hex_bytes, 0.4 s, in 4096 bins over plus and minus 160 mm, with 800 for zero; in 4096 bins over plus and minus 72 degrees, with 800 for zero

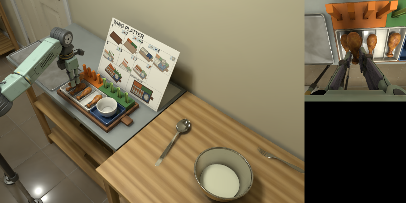R -374 943 1006, 0 100 1, 72 1 -70, 21. Base. Camera 1035, 0 74 68, 100 0 0

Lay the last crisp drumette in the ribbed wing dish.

7C0BF084680680780ED90800800800
